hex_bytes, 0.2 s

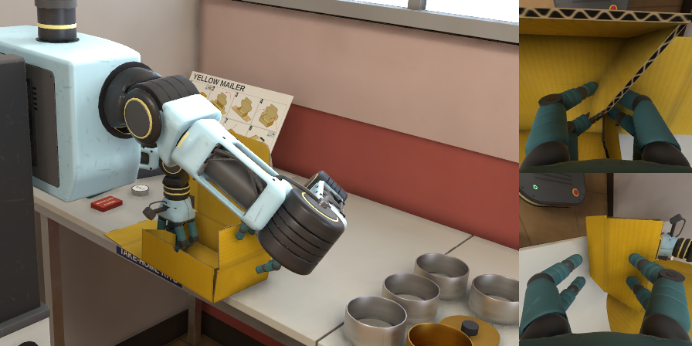R 30 620 1241, -50 74 45, -54 -67 51, 61, tips 18 -38 131, 19 39 131, -19 39 131, -19 -38 131. L -154 727 1431, 0 100 -1, -73 1 69, 0, tips 19 -1 127, 19 -16 127, -19 -6 125, -19 9 126. Base. Camera 1520, 2 35 94, 100 -6 0

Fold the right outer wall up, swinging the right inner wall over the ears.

8008AD9218257EF7FB7498008008008008008008008008008008008007FD804802800800800FFF800800800800800800800800800800800800800800800
